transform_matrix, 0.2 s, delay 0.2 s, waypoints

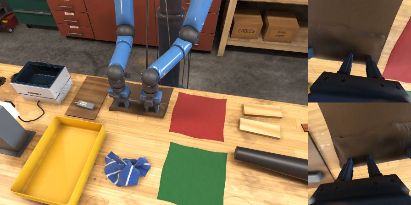R 521 -178 914, 0 -1 -100, 9 100 -1, 40. L 531 -19 914, 0 0 -100, 9 100 0, 40. Camera 1181 131 1799, -61 -13 -78, -16 99 -4
right matrix: -0.996 0.089 -0.001 0.521 0.089 0.996 -0.007 -0.178 0.000 -0.007 -1.000 0.914; gripper: 0.040
left matrix: -0.995 0.095 0.000 0.531 0.095 0.995 0.000 -0.019 0.000 0.000 -1.000 0.914; gripper: 0.040

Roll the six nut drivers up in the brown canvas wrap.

right matrix: -0.996 0.089 0.004 0.533 0.089 0.996 -0.009 -0.178 -0.005 -0.009 -1.000 0.913
left matrix: -0.996 0.095 -0.002 0.544 0.095 0.996 -0.001 -0.020 0.002 -0.001 -1.000 0.913
